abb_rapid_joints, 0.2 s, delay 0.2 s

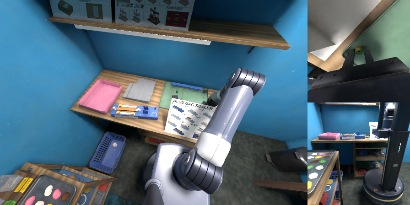R joints 17 66 79 0 35 10, 528 -147 803, 0 0 -100, 47 88 0, 30. Torso joints 591. Base. Head 14 56. Camera 11 170 1605, 54 14 -83, 24 -97 0
MoveAbsJ [17.4,66.4,78.6,0.0,34.8,10.4], vmax, fine, tool0;
g_MoveTo 30.1;
Set_torso [591.5];
Set_base [0.0,0.0,0.0];
Set_head [14.1,56.0];

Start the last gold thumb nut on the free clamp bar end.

g_MoveTo 0.2;
